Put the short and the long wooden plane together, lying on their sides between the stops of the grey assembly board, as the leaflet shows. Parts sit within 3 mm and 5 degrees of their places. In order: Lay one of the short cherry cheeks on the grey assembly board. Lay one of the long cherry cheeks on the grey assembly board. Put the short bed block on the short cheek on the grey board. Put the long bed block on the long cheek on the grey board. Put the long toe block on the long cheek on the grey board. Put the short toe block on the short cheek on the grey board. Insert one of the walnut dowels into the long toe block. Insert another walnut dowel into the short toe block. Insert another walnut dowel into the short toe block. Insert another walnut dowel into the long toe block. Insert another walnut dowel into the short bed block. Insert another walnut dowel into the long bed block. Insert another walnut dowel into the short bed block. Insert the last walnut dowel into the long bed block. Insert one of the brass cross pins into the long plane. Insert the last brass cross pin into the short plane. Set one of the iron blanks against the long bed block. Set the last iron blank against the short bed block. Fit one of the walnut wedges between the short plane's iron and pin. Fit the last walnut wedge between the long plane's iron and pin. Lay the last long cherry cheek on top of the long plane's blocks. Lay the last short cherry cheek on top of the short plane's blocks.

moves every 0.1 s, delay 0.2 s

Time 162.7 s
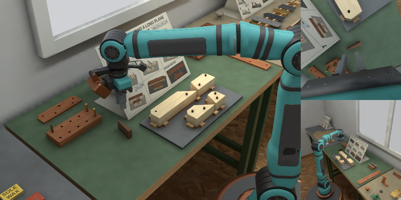C536 R469691500502600500548499412026

R441496492
R441496492
R442496492
R441496492
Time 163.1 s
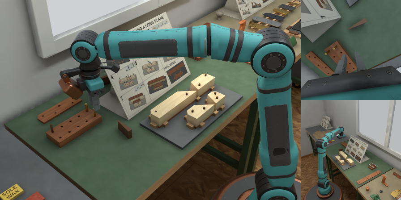C536 R447690496501600500548500412026

R441497492500500501500
R443500492
R451506493
R461513494
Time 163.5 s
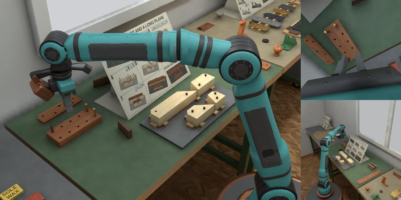C536 R425689493501600500548500412026

R475517497
R488517499
R498511500
hold
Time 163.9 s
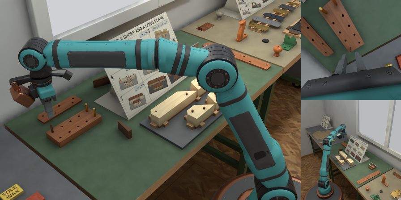C536 R413695492501600500548500412026

hold
hold
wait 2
R501504501
R501511501
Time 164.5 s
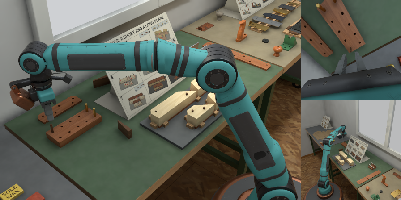C536 R413696491500600500548500412026

R500517501
R501519500
R501517500
R501513500500501501500
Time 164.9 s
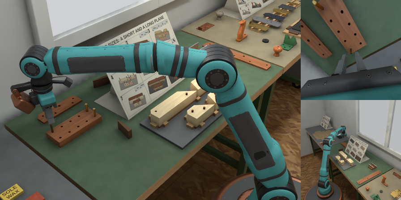C536 R413702492500600500548500412026

R501508500
R501504501
hold
hold
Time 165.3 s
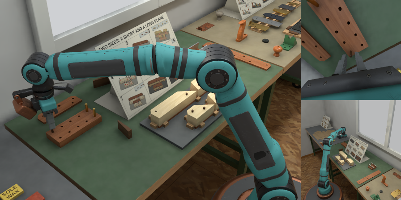C536 R413706492500600500547500412026

hold
R501499500500499500474
hold
hold
hold
